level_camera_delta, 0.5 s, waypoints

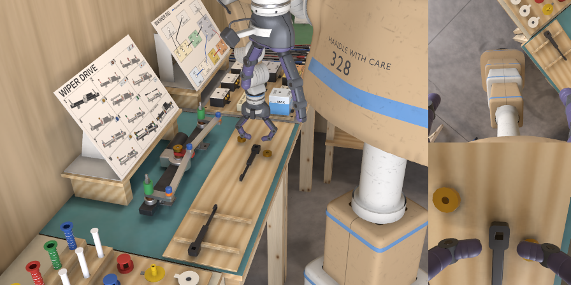R 78 877 1367, 0 100 0, 94 0 -34, 33, tips 0 -26 130, 0 25 130. L 69 389 738, 0 100 0, -54 0 84, 126, tips 0 75 146, 0 -74 147. Base. Camera 915, -4 54 84, 100 7 0

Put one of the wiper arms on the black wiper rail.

R499538499500500500499t500500500i500500500 L500500500500500500500 B500500500
